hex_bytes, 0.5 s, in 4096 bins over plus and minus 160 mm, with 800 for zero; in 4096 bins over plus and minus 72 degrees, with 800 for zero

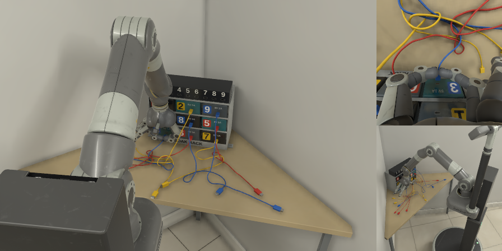R -107 900 1147, 1 99 15, -98 -2 21, 0, tips 0 -13 157, 30 117 163, 0 9 159, -30 117 163. Base. Camera 955, 0 59 81, 100 1 0

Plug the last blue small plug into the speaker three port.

7818068087F37FD7FCFF380081C7FA8007D08228007D17EB8007D981B800800800
